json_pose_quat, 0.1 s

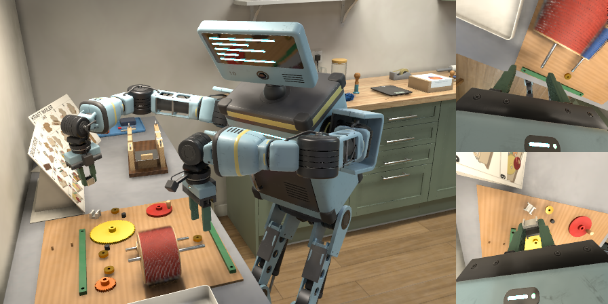R 498 -507 982, -12 -7 -99, -99 10 11, 26. L 490 38 1011, 0 1 -100, -32 -95 -1, 62. Base. Camera 1227 825 1620, -69 -63 -36, -67 74 -4
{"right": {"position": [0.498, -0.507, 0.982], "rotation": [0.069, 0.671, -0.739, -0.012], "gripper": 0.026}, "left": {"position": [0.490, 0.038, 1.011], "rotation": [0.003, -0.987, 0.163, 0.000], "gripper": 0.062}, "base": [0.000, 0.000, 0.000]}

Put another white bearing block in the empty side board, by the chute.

{"right": {"rotation": [0.068, 0.671, -0.738, -0.012], "gripper": 0.000}, "left": {"position": [0.490, 0.037, 1.011]}, "base": [-0.003, -0.009, -0.029]}
